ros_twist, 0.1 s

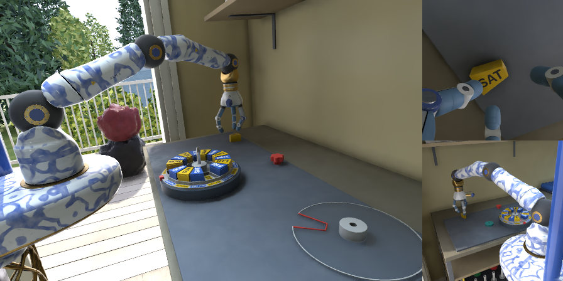R 694 -17 68, 0 0 -100, -20 98 0, 47, tips 0 -21 147, 46 26 147, -18 10 147. Base. Camera 28 -750 318, 57 77 -29, 78 -62 -10

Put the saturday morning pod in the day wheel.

twist: {linear: {x: 0.000, y: 0.000, z: 0.000}, angular: {x: 0.00, y: 0.00, z: 0.00}}
gripper: {position: 0.047}
thumb: {thumb_x: 0.000, thumb_y: 0.000, thumb_z: 0.000}
index: {index_x: 0.000, index_y: 0.000, index_z: 0.000}
middle: {middle_x: 0.000, middle_y: 0.000, middle_z: 0.000}
cmd_vel: {linear: {x: 0.047, y: -0.056}, angular: {z: 0.00}}
